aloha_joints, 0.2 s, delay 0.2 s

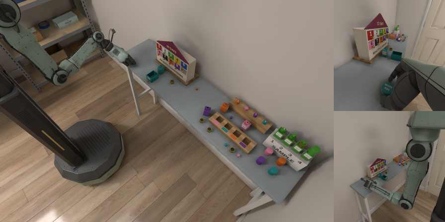R joints -12 0 102 -43 -85 111, 582 -48 26, 50 -2 -86, -3 -100 0, 32, tips 19 21 148, 20 91 150, 8 53 90, -13 48 80. Torso joints 689. Base. Camera 31 -1012 1008, 37 41 -83, 72 -69 -2
[-0.209, 0.008, 1.782, -0.752, -1.478, 1.937, 0.28, 0.019, 0.021, 0.148, 0.020, 0.091, 0.150, 0.008, 0.053, 0.090, -0.013, 0.048, 0.080, 0.689, 0.000, 0.000, 0.000]

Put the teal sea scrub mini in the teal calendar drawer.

[-0.209, 0.005, 1.780, -0.752, -1.473, 1.941, 0.27, 0.020, 0.022, 0.148, 0.020, 0.091, 0.150, 0.008, 0.053, 0.090, -0.013, 0.048, 0.080, 0.689, 0.000, 0.000, 0.000]
